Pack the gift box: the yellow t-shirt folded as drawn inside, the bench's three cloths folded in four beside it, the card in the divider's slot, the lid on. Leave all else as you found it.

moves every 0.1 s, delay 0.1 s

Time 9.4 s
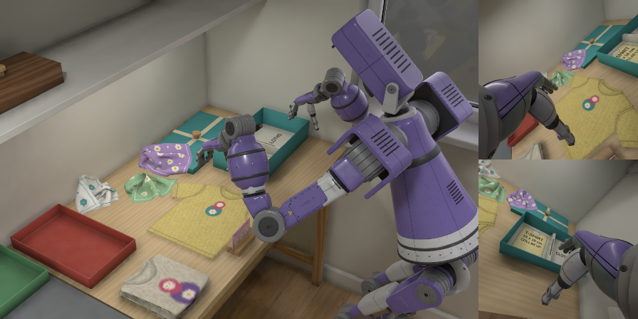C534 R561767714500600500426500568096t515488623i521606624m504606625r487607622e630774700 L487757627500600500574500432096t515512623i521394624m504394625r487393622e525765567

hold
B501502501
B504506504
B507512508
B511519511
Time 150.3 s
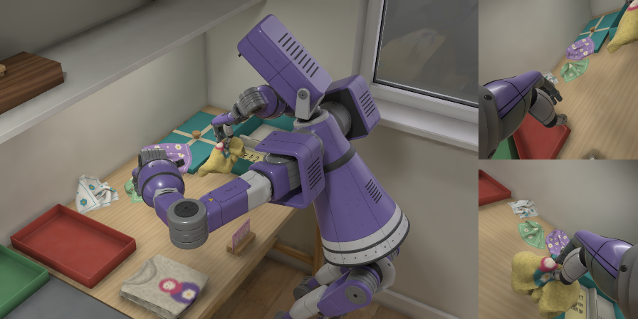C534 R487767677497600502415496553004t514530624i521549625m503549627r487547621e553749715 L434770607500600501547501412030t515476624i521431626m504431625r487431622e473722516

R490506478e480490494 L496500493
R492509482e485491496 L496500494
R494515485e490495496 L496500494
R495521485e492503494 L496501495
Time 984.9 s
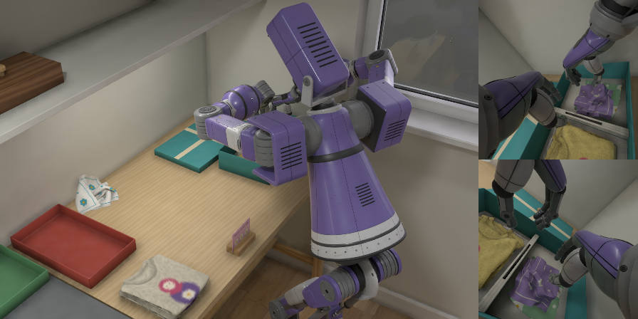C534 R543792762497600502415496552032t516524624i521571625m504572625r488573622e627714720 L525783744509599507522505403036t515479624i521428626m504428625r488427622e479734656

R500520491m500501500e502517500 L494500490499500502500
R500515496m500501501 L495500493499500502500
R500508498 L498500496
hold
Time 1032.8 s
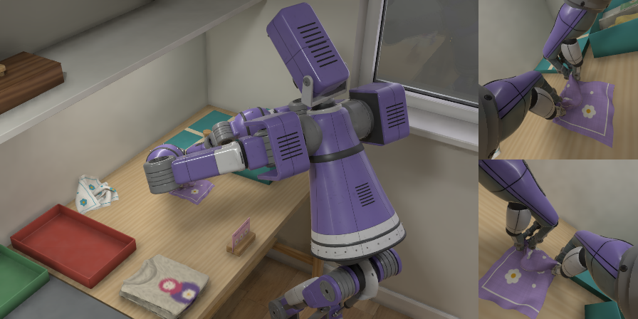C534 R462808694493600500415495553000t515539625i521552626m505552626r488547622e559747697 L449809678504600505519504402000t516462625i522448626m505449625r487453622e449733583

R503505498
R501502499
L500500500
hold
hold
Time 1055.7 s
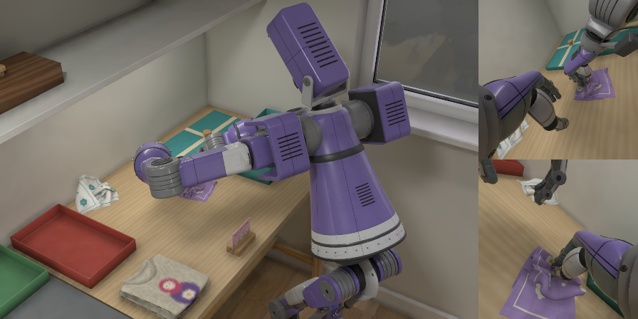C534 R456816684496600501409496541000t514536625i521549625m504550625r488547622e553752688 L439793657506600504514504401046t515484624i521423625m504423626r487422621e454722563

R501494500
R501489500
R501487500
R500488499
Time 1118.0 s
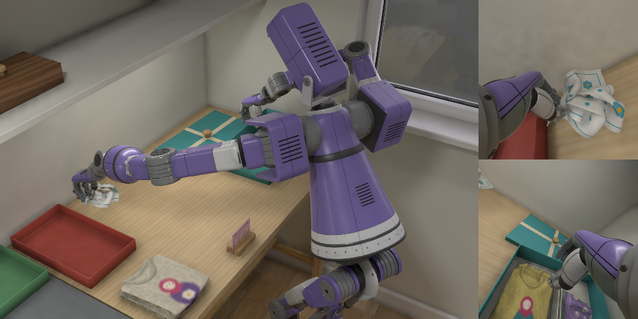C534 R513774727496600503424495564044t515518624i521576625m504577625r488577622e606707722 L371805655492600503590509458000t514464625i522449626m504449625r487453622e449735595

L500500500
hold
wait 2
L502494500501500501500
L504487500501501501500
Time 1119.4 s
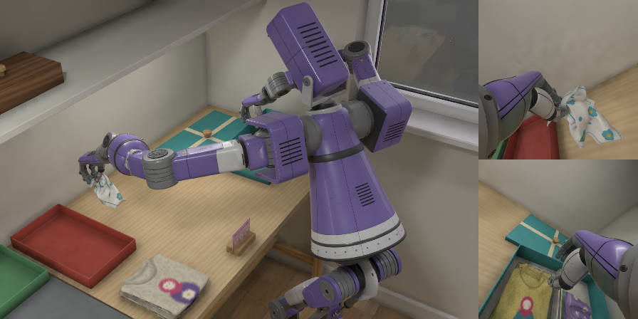C534 R513775727496600503424495564044t515518624i521576625m504577625r488577622e606707722 L380785655487599507588515454000t515464625i522449626m504449625r487453622e449726580

L519476500500503501500
L520476500501504501500
L519478499
L517482499500503500500
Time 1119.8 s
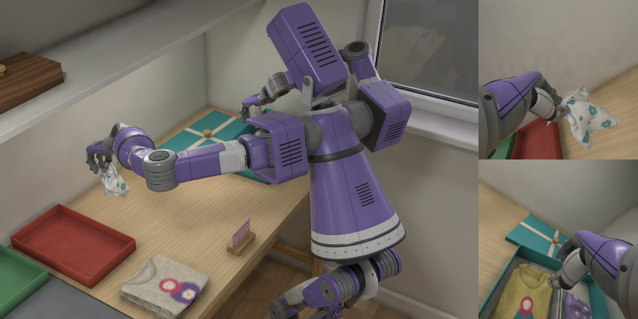C534 R513775727496600503424495564044t515518624i521576625m504577625r488577622e606707722 L387775655485599509585517450000t515464625i522449626m504449625r487453622e450723573

L514487500
L511491500500502500500
L506495500
hold
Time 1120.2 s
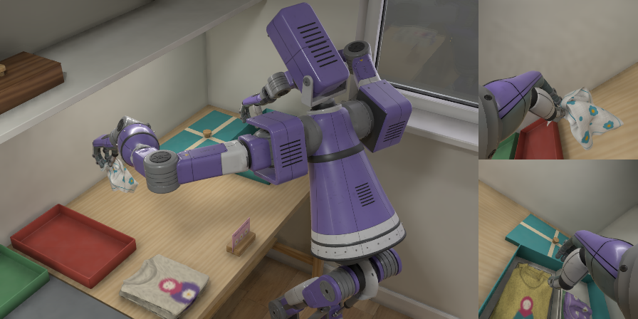C534 R513775727496600503424495564044t515518624i521576625m504577625r488577622e606707722 L393770654485598509584517448000t515464625i522449626m504449625r487453622e452721569

L500500500
hold
hold
hold
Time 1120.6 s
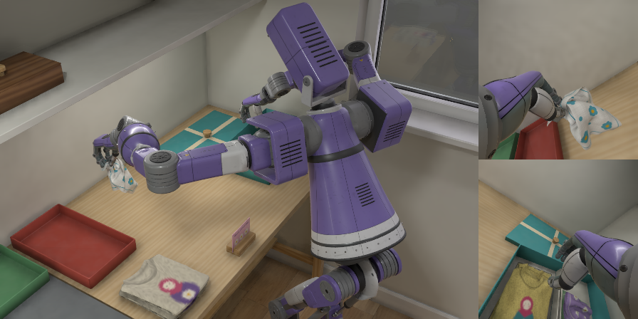C534 R513775727496600503424495564044t515518624i521576625m504577625r488577622e606707722 L393770654485599509584517448000t515464625i522449626m504449625r487453622e452721568

hold
hold
hold
hold
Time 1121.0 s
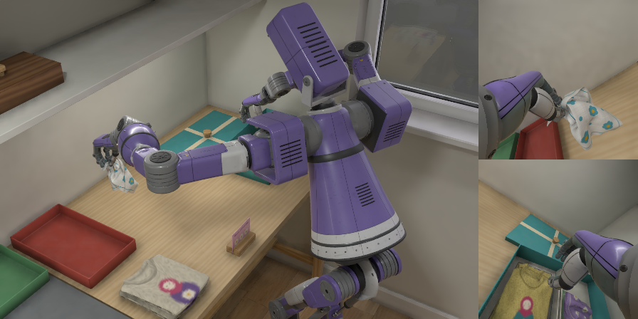C534 R513775727496600503424495564044t515518624i521576625m504577625r488577622e606707722 L393770654485599509584517448000t515464625i522449626m504449625r487453622e452721568

hold
hold
hold
hold
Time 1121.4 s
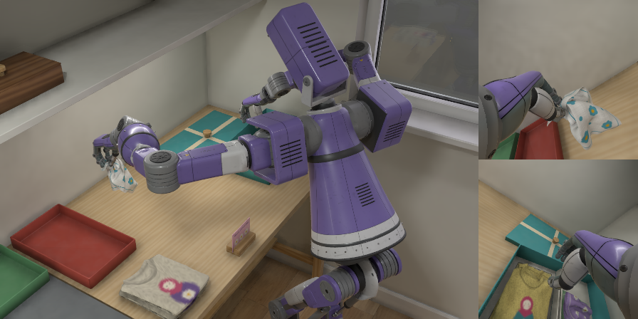C534 R513774727496600503424495564044t515518624i521576625m504577625r488577622e606707722 L393770654485599509584517448000t515464625i522449626m504449625r487453622e452721568

hold
hold
hold
hold
hold
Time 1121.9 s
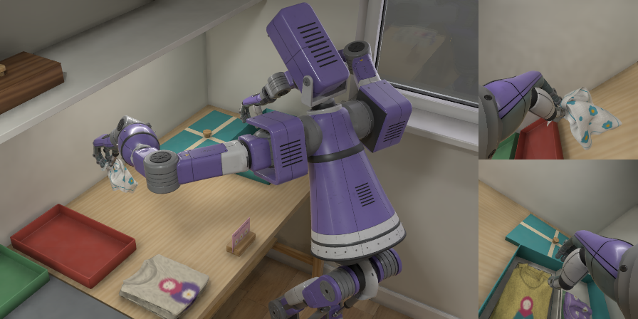C534 R513775727496600503424495564044t515518624i521576625m504577625r488577622e606707722 L393770654485599509584517448000t515464625i522449626m504449625r487453622e452721568

R503499502500501500500 L509497500500501500500
R507498504500502500500 L520495499500503500500
R511496507500503500500 L532492499500505500500
R515496508500504500500 L541491499500506500500
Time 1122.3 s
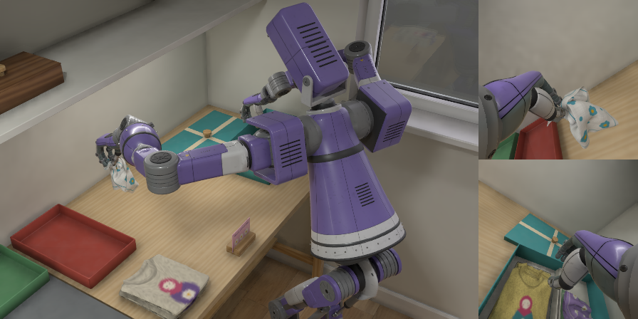C534 R515774728496600503425495565044t515518624i521576625m504577625r488577622e607707722 L397769654485598509583517446000t515464625i522449626m504449625r487453622e452720567

R517496508500505500500 L546491499500506500500
R517496507500505500500 L547493499500506499500
R517496507500505500500e515495499 L546496499500506499500
R518497506500505500500 L546498499499506499500
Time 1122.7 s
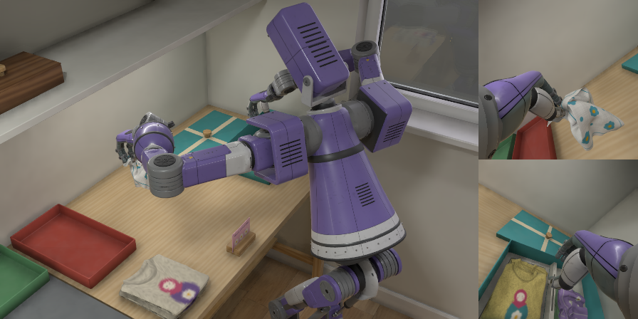C534 R521772731496600504429495570044t515518624i521576625m504577625r488577622e614706721 L415765654486598511578518440000t515464625i522449626m504449625r487453622e456718560

R519498504500505500500 L546499499499506499500
R520497503500505500500 L547499500499506498500
R521498502500505499500 L547501501499506498500
R520498501500504499500 L545501501499506498500
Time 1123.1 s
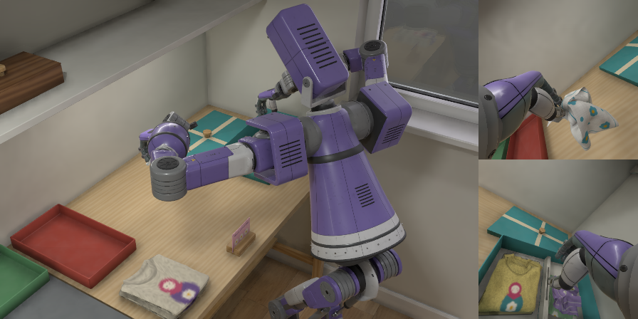C534 R529771733496600504434494575044t515518624i521576625m504577625r488578622e621706720 L434764654487599511573517433000t515464625i522449626m504449625r487453622e458717556

R516499500500503500500 L535500500499505498500
R512500500500503500500 L524500500499504499500
L512500501499502499500
R501500500
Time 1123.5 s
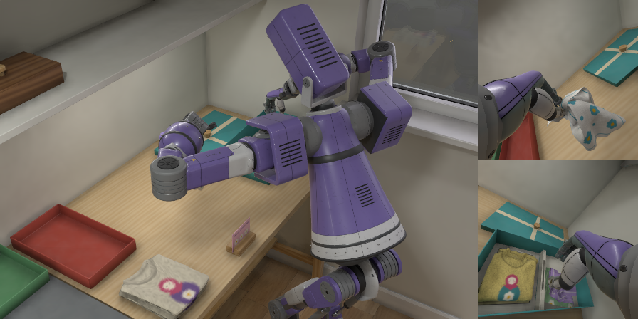C534 R536771733497600504438494578044t515518624i521576625m504577625r488577622e627706719 L449764654490599511568515428000t515464625i522449626m504449625r487453622e458717556

hold
hold
hold
hold
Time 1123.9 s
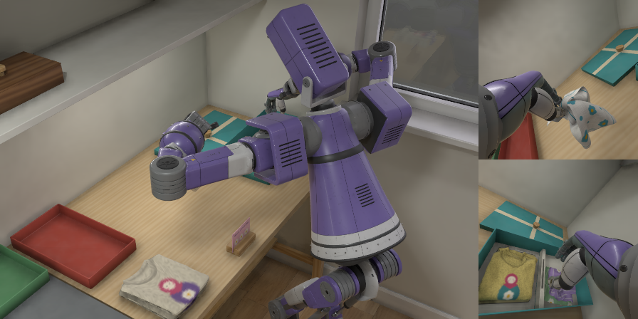C534 R536771733497600504439495579044t515518624i521576625m504577625r488577622e627706719 L450765654491599510568514428000t515464625i522449626m504449625r487453622e457717556

hold
hold
L501500502 B500500502
L502500503500501500500 B500500504
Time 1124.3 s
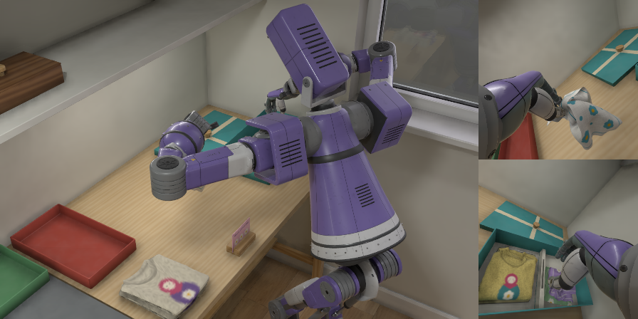C534 R536771733497600504439495579044t515518624i521576625m504577625r488578622e627706719 L450765654491599510568514428000t515464625i522449626m504449625r487453622e457717556

L502500505 B500500506
L502500506500502500500 B500500507
L503500508 B500500508
L504500509500502500500 B500500510
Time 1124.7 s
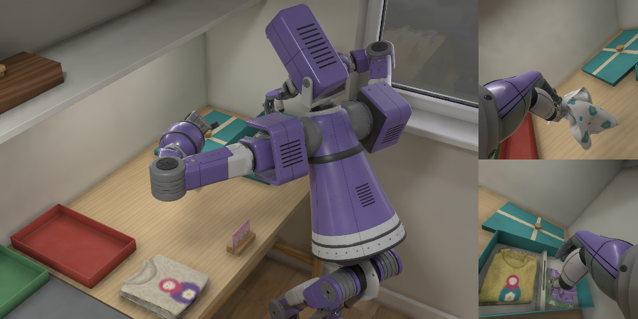C534 R535771732497600504438495578044t515518624i521576625m504577625r488578622e625706720 L450764654491599510568514428000t515464625i522449626m504449625r487453622e457718557

L504500510500502500500 B500501512
L505501512500503500500 B500501514
L505501513500503500500 B500501515
L506500514500503500500 B500500516
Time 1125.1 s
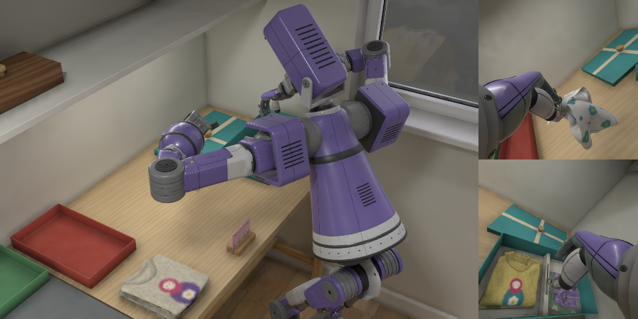C534 R530771731497600504435495576044t515518624i521576625m504577625r488578622e621706722 L450765654491599510568514428000t515464625i522449626m504449625r487453622e456720557

L507499515500504500500 B500500518
L507500516500504500500 B500500518
L507500517500504500500 B500501520
L508500518500504500500 B500501521
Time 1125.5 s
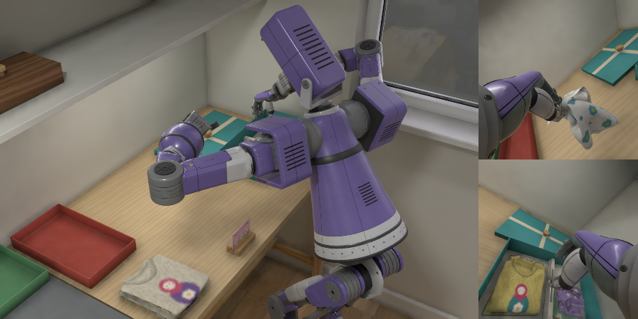C534 R525771729497600504432495573044t515518624i521576625m504577625r488577622e615706724 L450765654491599510567514427000t515464625i522449626m504449625r487453622e455722557

L508500519501504500500 B500501523
L509500520501504500500 B500500522
L509500521500505500500 B500500524
L509499521500505500500 B500501524
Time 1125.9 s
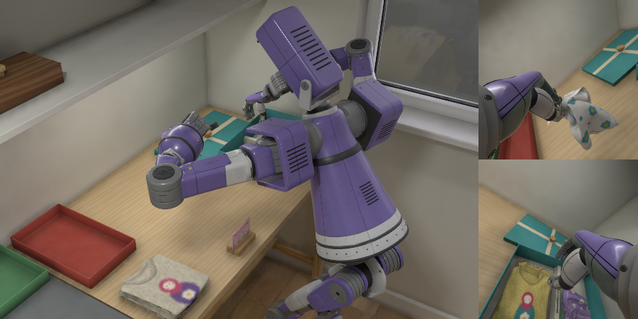C534 R516771725496600504427495568044t515518624i521576625m504577625r488578622e607706726 L450765654491599511568514428000t515464625i522449626m504449625r487453622e455724557

L509500521500505500500 B500501525
L509500521500505500500 B500501525
L510500521500505500500 B500501525
L510500522500505500500e493500521 B500501526
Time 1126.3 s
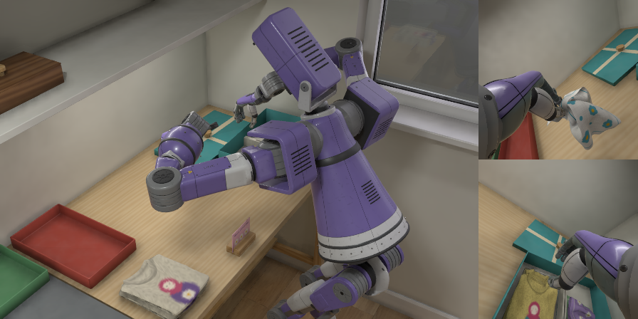C534 R508771721496600504423495563044t515518624i521576625m504577625r488578622e598706728 L450765654491599510568514428000t515464625i522449626m504449625r487453622e455727557

L509500522500505500500e494502522 B500500526
L509500522500505500500e494503521 B500500525
L510500522500505500500 B500501525
L510500521500505500500 B500501525
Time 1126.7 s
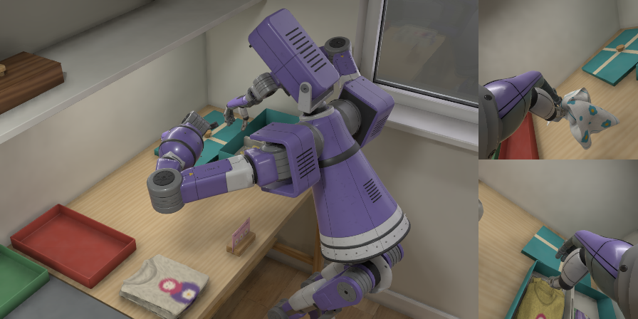C534 R499771714496600503418495556044t515518624i521576625m504577625r488578622e589706729 L450764654491599510568514428000t515464625i522449626m504449625r487453622e455728557

L509499520501505500500 B500501524
L509500520501505500500 B500500524
L509500520500505500500 B500500524
L508500519500504500500 B501500523
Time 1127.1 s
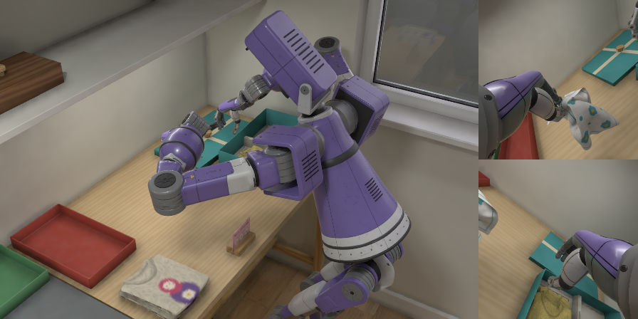C534 R492771709496600503414495551044t515518624i521576625m504577625r488577622e580706729 L450764654491599510568514428000t515464625i522449626m504449625r487453622e456730556

L508500518500504500500 B501501521
L507500517500504500500 B500501520
L507500517500504500500 B500501519
L507500516501504500500 B500501518
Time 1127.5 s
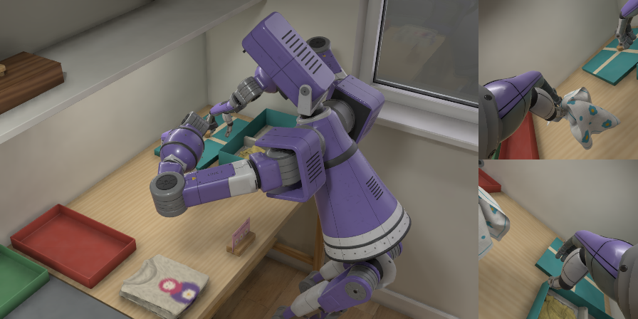C534 R484771703495600503411495545044t515518624i521576625m504577625r488578622e571706729 L450765653491599510568514428000t515464625i522449626m504449625r487453622e457731556

L506500515500503500500 B500500517
L505500513500503500500e497497511 B500500516
L506500512500503500500 B500500515
L505500511500502500500 B500501513
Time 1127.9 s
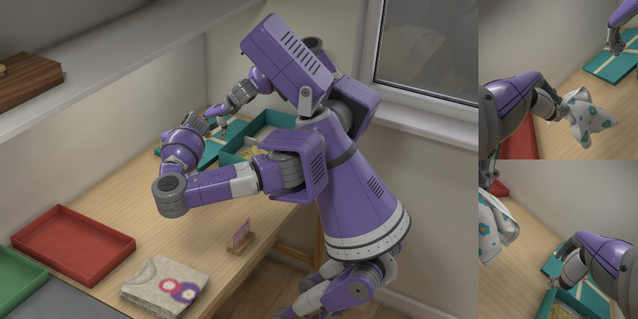C534 R479771698495600502409495540044t515518624i521576625m504577625r488578622e565706729 L450765653491599510568514428000t515464625i522449626m504449625r487453622e458731556

L504500509500502500500 B500501511
L503500507500502500500 B500500509
L503500507500502500500 B500500508
L503500506 B500500506
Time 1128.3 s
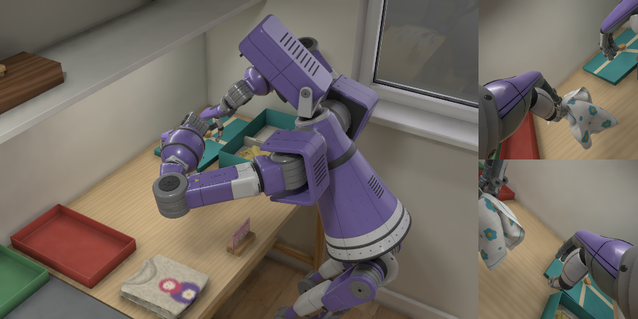C534 R476771695495600502407495537044t515518624i521576625m504577625r488577622e561706728 L449765653491599510568514428000t515464625i522449626m504449625r487453622e459731556

L501500504 B500500504
L500500502 B500500503
L501500501500501500500
hold
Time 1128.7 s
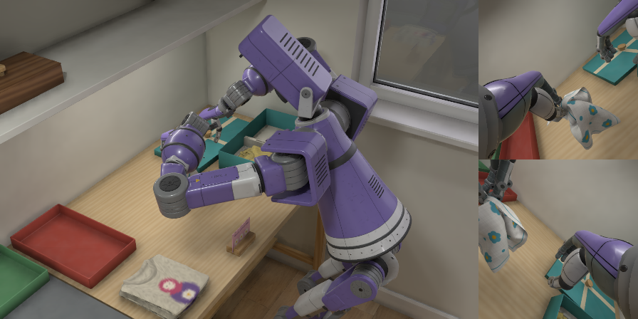C534 R475771693495600502407495536044t515518624i521576625m504577625r488578622e559706728 L450765653491599510569514429000t515464625i522449626m504449625r487453622e460731556

hold
hold
hold
hold
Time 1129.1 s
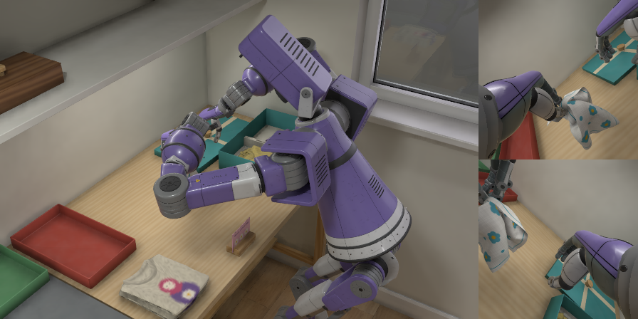C534 R474771693495600502407495536044t515518624i521576625m504577625r488577622e559706728 L450765653491599510568514428000t515464625i522449626m504449625r487453622e460731556

hold
hold
hold
hold
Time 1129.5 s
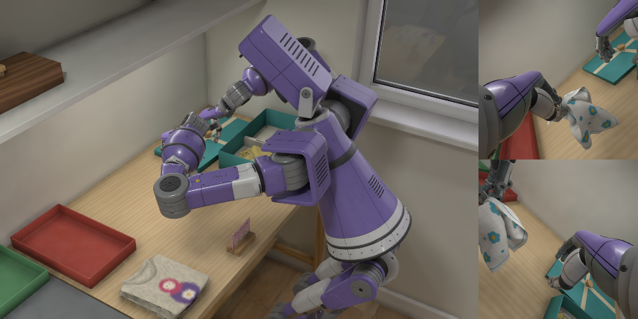C534 R474771693495600502407495536044t515518624i521576625m504577625r488578622e559706728 L450765653491599510568514428000t515464625i522449626m504449625r487453622e460731556

hold
hold
hold
hold
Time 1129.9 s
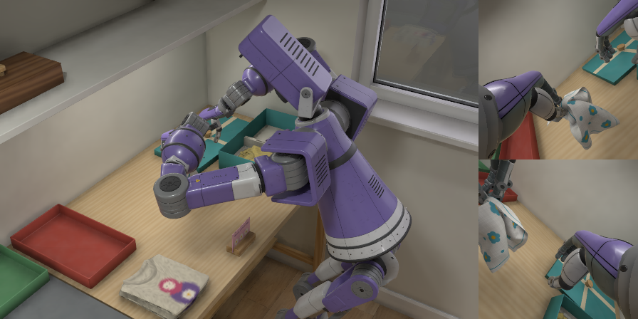C534 R474771693495600502407495536044t515518624i521576625m504577625r488577622e559706728 L450765653491599510568514428000t515464625i522449626m504449625r487453622e460731556

hold
L503500500500503500500
R501500499 L506501500500507500500
R502501498 L508502500499511500500
R503501498 L509504500499513499500
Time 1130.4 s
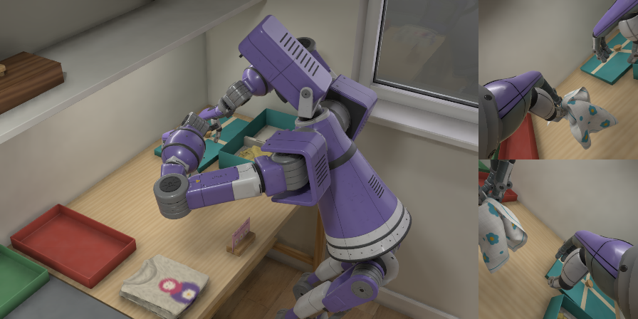C534 R475771693495600502407495536044t515518624i521576625m504577625r488577622e559706728 L451765653491599510565514425000t515464625i522449626m504449625r487453622e460731555

R505502497500499500500 L509507499499515499500
R506503496 L509510499499516499500
R507504495 L507512499499516499500
R508504495 L505513499500516499500
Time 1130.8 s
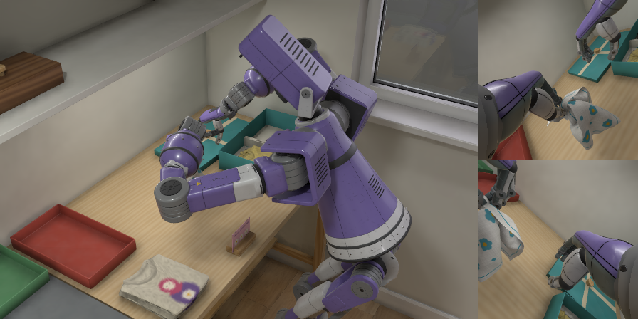C534 R476771692495600502406495535044t515518624i521576625m504577625r488577622e560707729 L454767653493599510551512415000t515464625i522449626m504449625r487453622e461732552

R509504494500499500500 L503514500500515499500
R509505493 L502517500499513499500
R510507491500498500500 L500523499498511500500
R511508489500497500500 L498527499499508500500e502506499
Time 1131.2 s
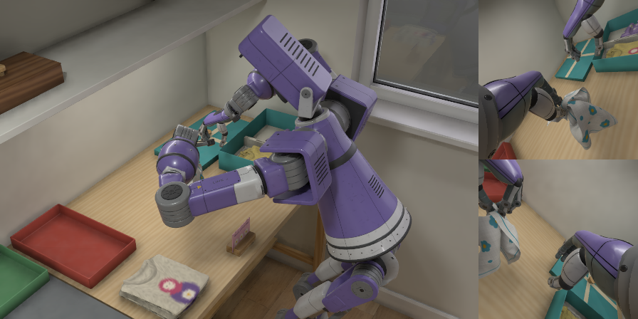C534 R480773689495600502406494534044t515518624i521576625m504577625r488578622e561708729 L457774653497599510528510405000t515464625i522449626m504449625r487453622e462734550

R510508488500497500500 L495527499499505500500
R508507489500497500500 L491524500
R506506490 L485521502
R504505491500498500500 L479519504
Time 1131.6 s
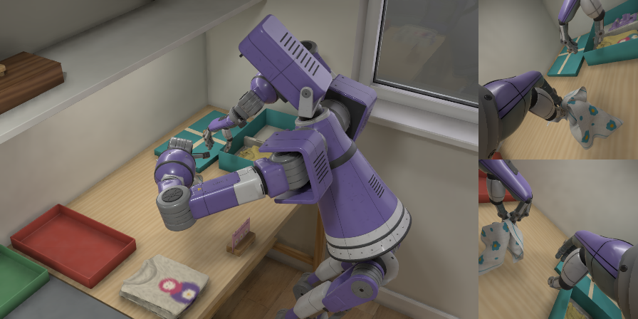C534 R484777685494600502405494530044t515518624i521576625m504577625r488577622e561710729 L454785652498600509520509402000t515464625i522449626m504449625r487453622e462737550

R502505492500498500500 L476518504
R501505493500498499500 L476517504500499500500
R500505493499498499500 L476516504
R499504494500498500500e494498498 L476515504500498500500
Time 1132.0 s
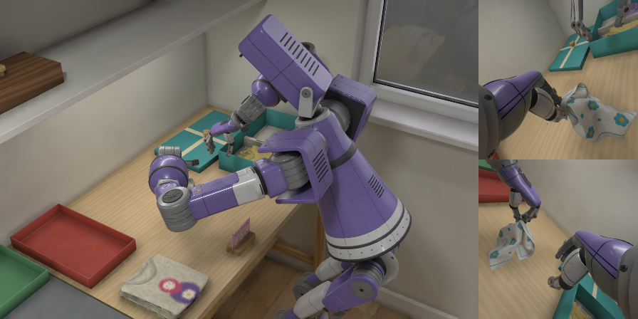C534 R485779681495600502404494528044t515518624i521576625m504577625r488577622e560711729 L445792654498600508521509403000t515464625i522449626m504449625r487453622e462740553

R498504494 L476514504
R498504493500498500500 L476514504500498500500e499503512
R497504493 L475514504
R496505494 L476514504500498500500
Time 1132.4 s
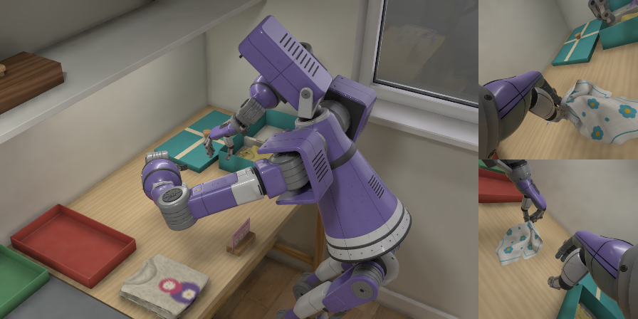C534 R485780678495600502403495525044t515518624i521576625m504577625r488578622e557711728 L435798655499600508523508403000t515464625i522449626m504449625r487453622e462742558

R496506494 L478514504500498501500
R496505494 L481512503500497501500
R496504494 L485510502
R497503496 L489506502
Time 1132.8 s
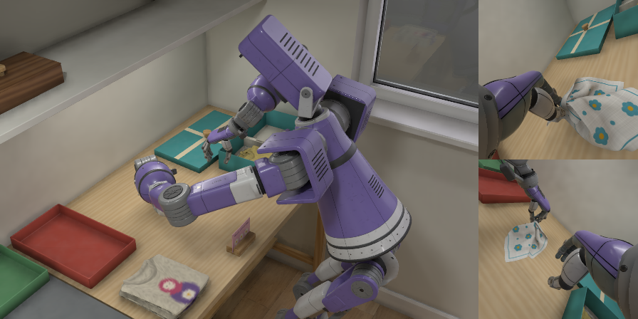C534 R483782676495600501403495525044t515518624i521576625m504577625r488578622e553712727 L427804657498600508525508404000t515464625i522449626m504449625r487453622e462745563

R499502498 L494503502
hold
hold
hold
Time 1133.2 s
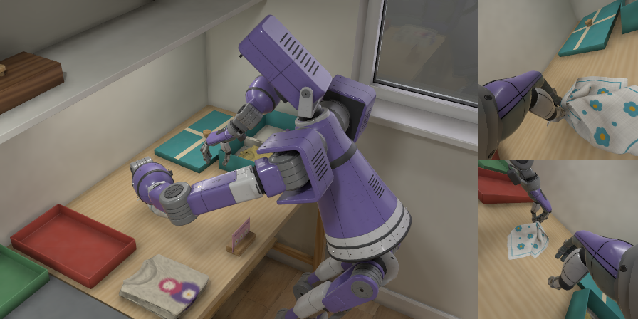C534 R482784675495600501403495525044t515518624i521576625m504577625r488578622e552713726 L423806658498600508526508404000t515464625i522449626m504449625r487453622e462746566

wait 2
R494503499m500499500r500499500
R487507498500499500500
R479511496500498500500
R475514495500498500500
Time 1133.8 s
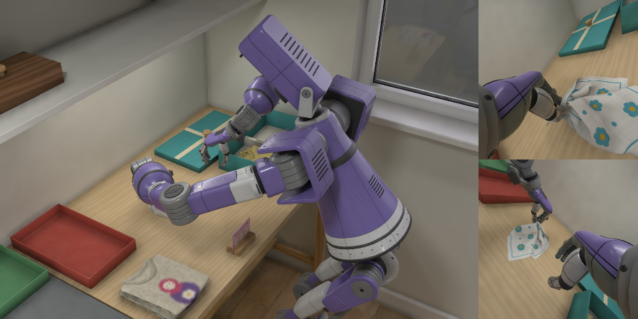C534 R481784674495600501403495524044t515518624i521576625m504577625r488577622e550714726 L423806658498600508527508404000t515464625i522449626m504449625r487453622e462746566

R474517495500497500500
R473519495
R474520496500498501500e480510488
R474521496500497501500
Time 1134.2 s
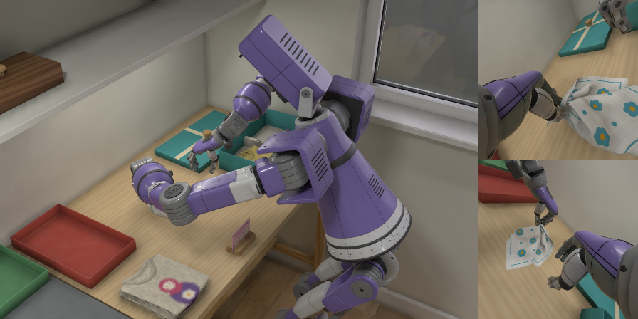C534 R469791672496600501402495521044t515517624i521576625m504576625r488577622e541718722 L423806658498600508527508404000t515464625i522449626m504449625r487453622e462746566

R474521496
R474523496500498500500
R474524496
R475524497500499500500
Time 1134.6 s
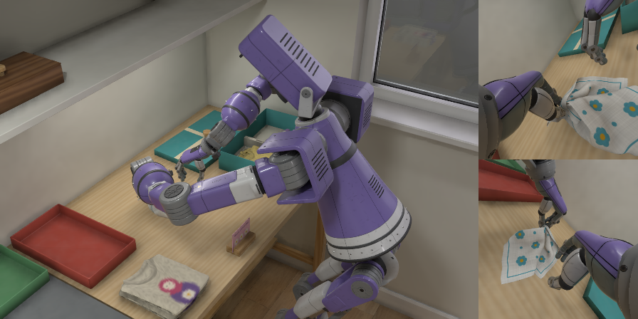C534 R460799671495600501402495518044t515517624i521576625m504576625r488577622e533723716 L423806658498600508527508404000t515464625i522449626m504449625r487453622e462746566

R482524498499499499500e487513487
R490523499e491512490
R496519500e496511494
R499515500
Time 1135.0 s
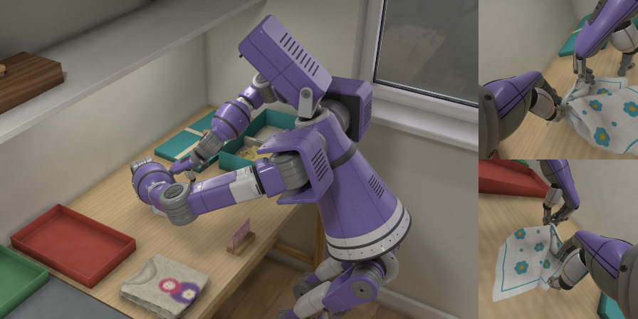C534 R451811669497600500401497516044t515517624i521576625m504576625r488577622e527729710 L423806658498600508527508404000t515464625i522449626m504449625r487453622e462746566

R500509500
hold
hold
hold
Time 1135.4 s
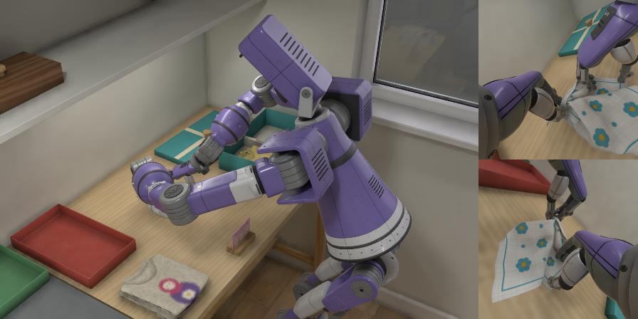C534 R450815670497600500401497516044t515517624i521576625m504576625r488577622e527732709 L423806658498600508527508404000t515464625i522449626m504449625r487453622e462746566

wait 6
R500501500
R500502500
R500504499
R499504499
R499504499
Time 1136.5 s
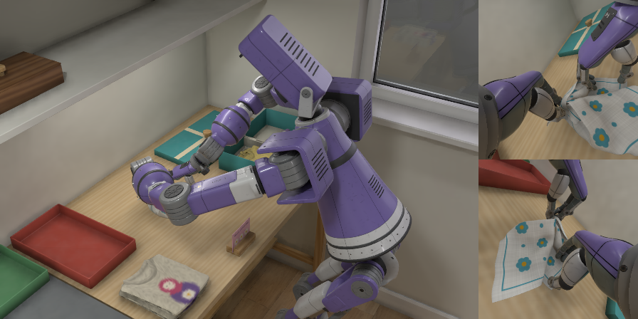C534 R450816670497600500401497516044t515517624i521576625m504576625r488577622e527733709 L423806658498600508527508404000t515464625i522449626m504449625r487453622e462746566

hold
hold
Rt500500501
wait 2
R500502501
hold
Rt500505500i500496500m500496500r500495500
